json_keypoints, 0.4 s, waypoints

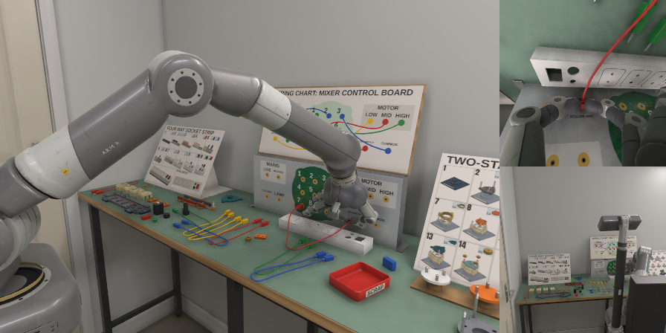R 844 -180 58, 53 16 -83, -18 98 8, 5, tips 0 -15 158, 30 126 156, 0 13 160, -30 125 157. Base. Camera 47 -651 416, 65 73 -22, 75 -66 -1
{"arm": {"points": [781.4, -200.2, 158.6, 846.7, -192.5, 57.5, 842.2, -168.4, 59.4], "thumb": [0.0, -15.0, 157.8], "index": [30.3, 126.0, 155.8], "middle": [0.0, 12.9, 160.1], "ring": [-30.3, 125.1, 156.6]}, "base": [0.0, 0.0, 0.000]}

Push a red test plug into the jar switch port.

{"arm": {"points": [774.0, -201.1, 165.5, 839.9, -196.8, 64.1, 834.1, -166.1, 66.5], "thumb": [0.0, -19.2, 158.1], "index": [30.3, 126.2, 155.5], "middle": [0.0, 16.9, 160.3], "ring": [-30.3, 124.1, 157.6]}, "base": [0.2, 0.0, 0.000]}
